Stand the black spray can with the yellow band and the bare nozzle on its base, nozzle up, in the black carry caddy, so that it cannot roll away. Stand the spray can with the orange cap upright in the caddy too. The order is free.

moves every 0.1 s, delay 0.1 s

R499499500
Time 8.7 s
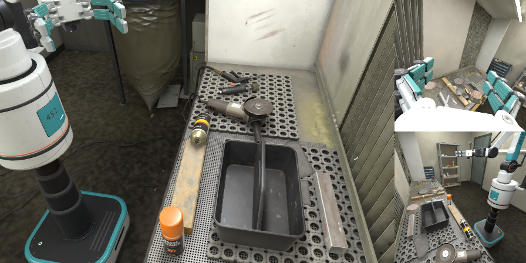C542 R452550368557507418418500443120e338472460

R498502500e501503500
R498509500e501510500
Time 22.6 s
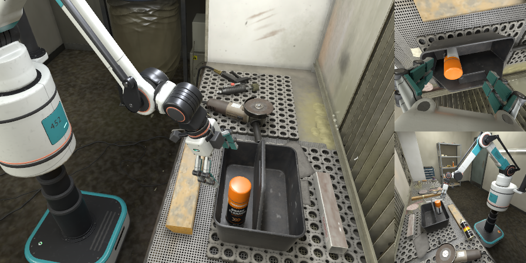C542 R515655387540591508550471581120e414521421

R490501531512512505500
R491503533512512505500
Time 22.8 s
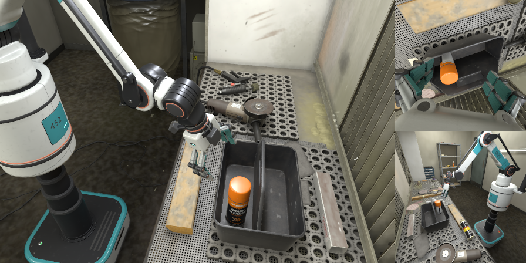C542 R513655393537592513559466573120e414520423

R491504534512512506500
R491505534512512507500
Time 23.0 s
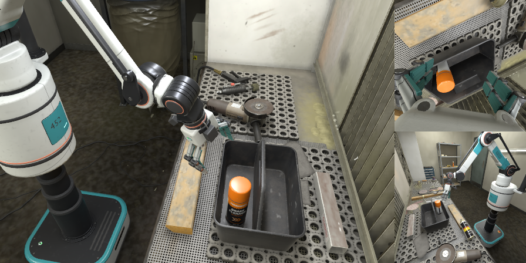C542 R512656400535592517567462564120e415520425

R491505534511512507500
R491504533511512507500
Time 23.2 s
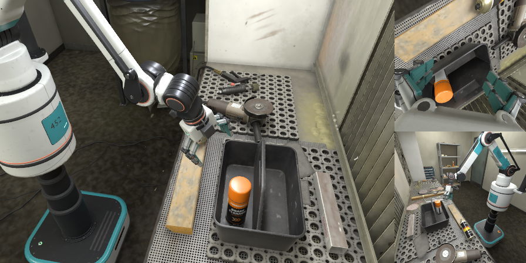C542 R510658408532592522575461553120e416520426

R490504533511512508500
R490504534510511509500
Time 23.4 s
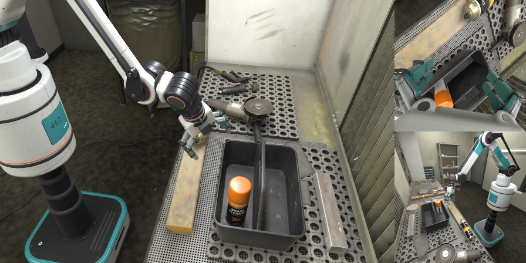C542 R508659415530592527582461542120e417520428

R491504534510511509500
R491505534510512509500
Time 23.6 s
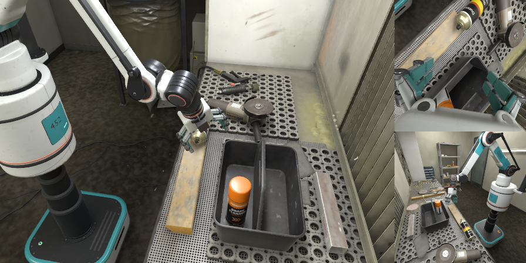C542 R506661425525591532589465529120e418521430

R491505533509512510500
R491504534508511510500
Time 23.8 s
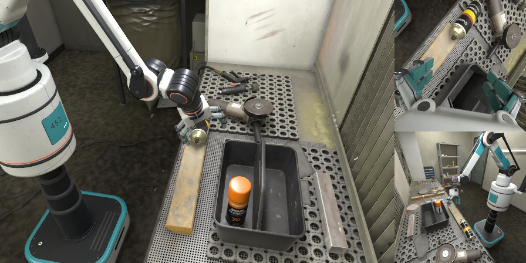C542 R504662430523591535593469521120e419521433

R490505534508511511500
R491506532508512511500
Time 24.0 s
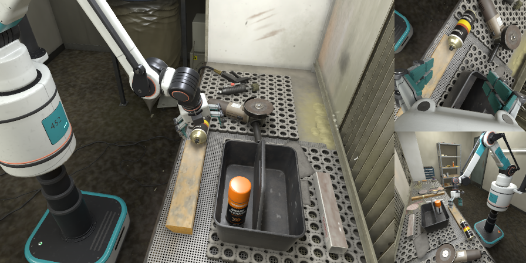C542 R502663440518590540597477508120e421522435

R493508529508512511500
R494511527507511511500
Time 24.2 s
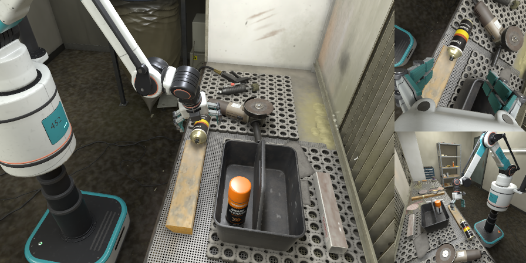C542 R501665445515589542599483500120e423524437

R496515525505510510500
R498515519504507508500
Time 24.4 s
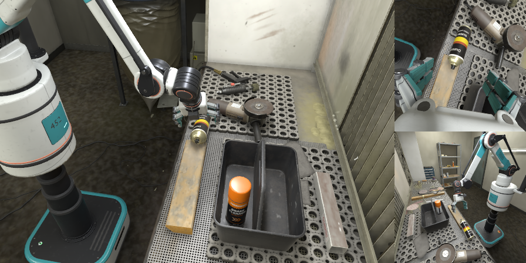C542 R500668451512588546599492491120e425527439

R498512512503505506500
R499506505502503503500
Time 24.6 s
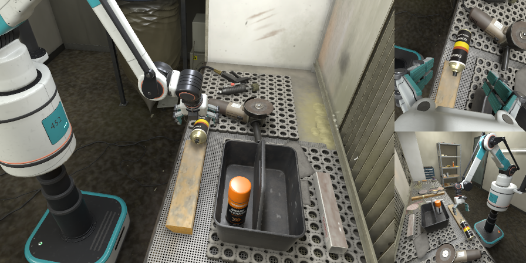C542 R500672455509588547599498485120e428530440

R499501501
hold
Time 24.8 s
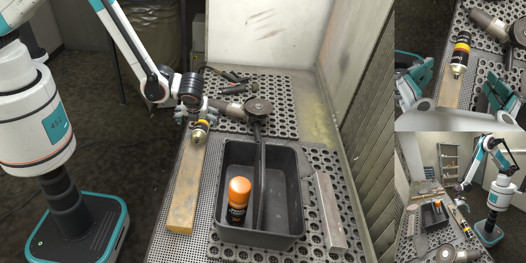C542 R500673456508587548599500483120e428531440

hold
R500507504500500500500
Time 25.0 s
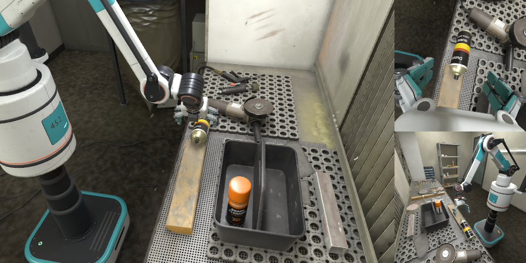C542 R500673456508587548599500484120e428531439

R500517509
R501526514
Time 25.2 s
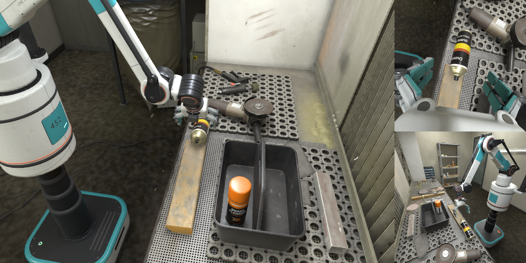C542 R500677458508587548599500483120e430534440

R501530517500501500500
R502532518
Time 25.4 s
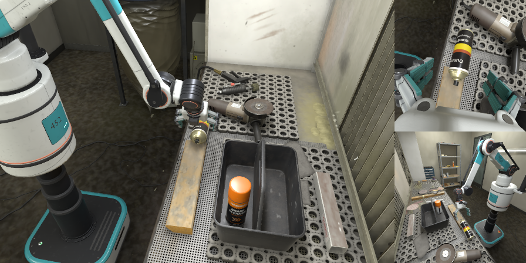C542 R501686463509587548598500482120e434539442

R501532519
R501528516
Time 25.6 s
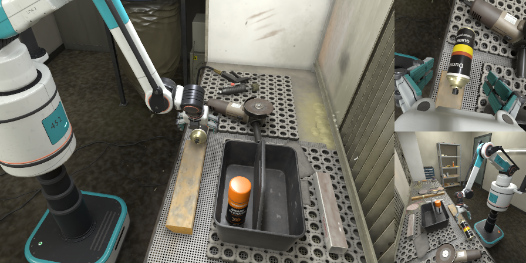C542 R501691466509587548598500482120e437546444

R501522512500500500460
R501515508500500500460
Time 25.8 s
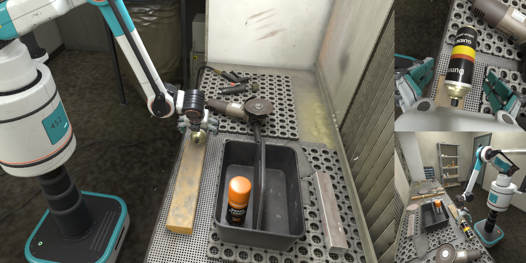C542 R502698469508587548598500482117e439551446

R500510506500500500460
R499505503500500500460
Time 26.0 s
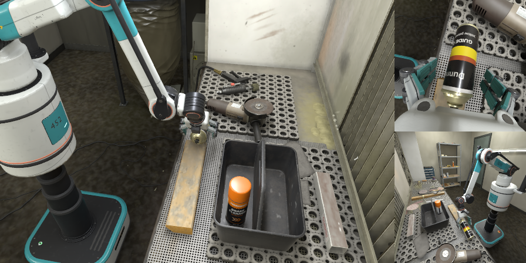C542 R502700470508587548598500482086e440553446

R499501501500500500460
R499498499500500500460
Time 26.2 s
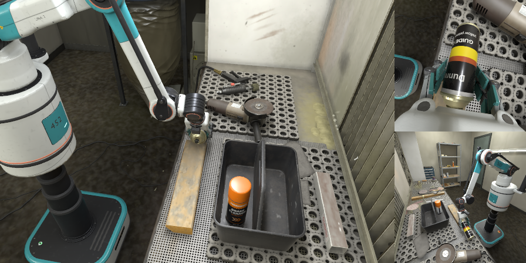C542 R502700471508587548598500482066e440554447

R499498499500499500490
R499498499500499500490
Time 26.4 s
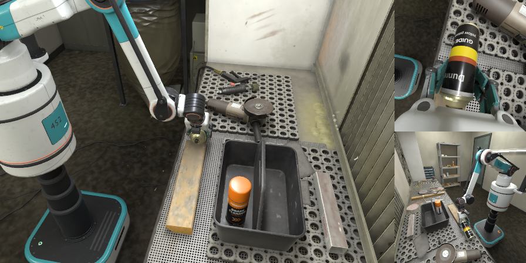C542 R502700471508587548599500483066e440554447

R499498499500500499490
hold
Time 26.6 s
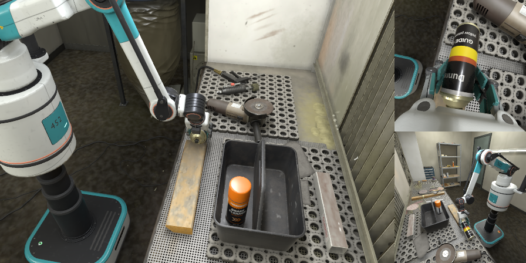C542 R502700471509587548599500483066e440554447

hold
hold
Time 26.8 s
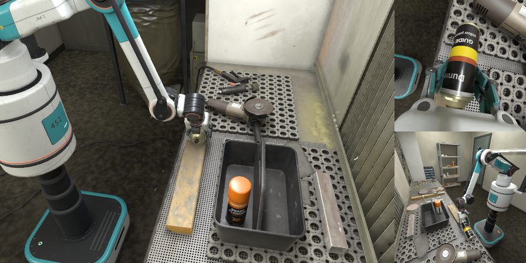C542 R502700471509587548599500483066e440554447

hold
hold
R499497498
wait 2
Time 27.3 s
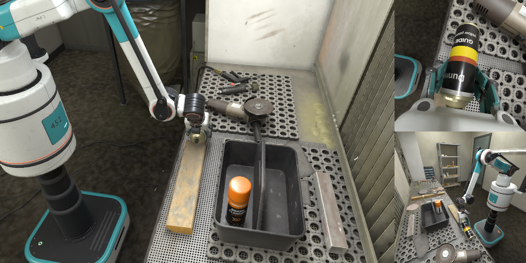C542 R502700470509587548599500483066e440553447

hold
R499487500
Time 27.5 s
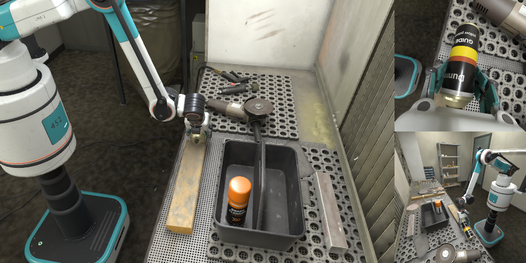C542 R502700470509587548599500483066e440553447

R499477499
R499472499499497498500
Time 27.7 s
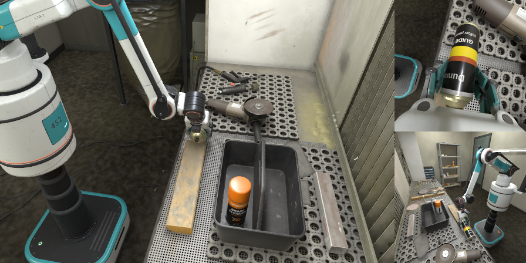C542 R502696470509588547599500483066e439549447

R499469499498495495500
R499465499496492492500
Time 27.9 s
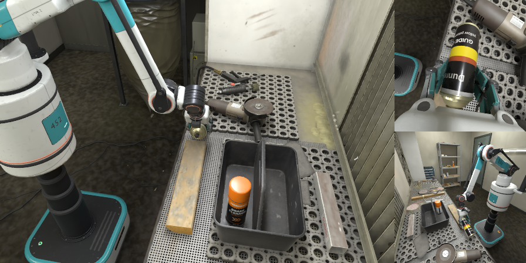C542 R502689470510588546599496487066e436543448

R499462499493489489500
R499460499492488488500
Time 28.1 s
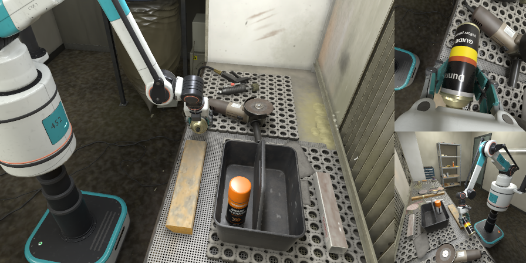C542 R502679470514590541599485498066e432535449

R500459499492488488500
R500460498492488488500
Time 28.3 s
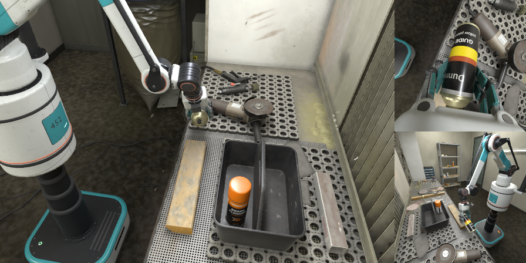C542 R503673470517591537598479506066e427527451

R500462497492488488500
R502465494491489488500
